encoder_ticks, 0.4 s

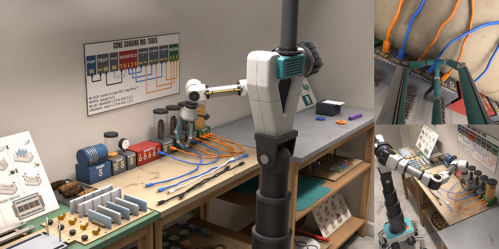R joints 59 43 -73 86 60 -74 -52, 673 -283 883, 20 1 -98, -8 100 0, 0, tips 0 -10 198, 2 -1 199, -2 3 200. Torso joints 476. Base. Camera -891 1451 1634, 64 -72 -26, -75 -66 0
2716,2537,1218,3028,2736,1202,1458,0,0,-10,198,2,-1,199,-2,3,200,476,0,0,2048

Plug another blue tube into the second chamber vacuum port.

2727,2517,1218,2997,2737,1203,1446,54,0,20,185,-36,-21,175,35,-20,176,476,0,0,2048
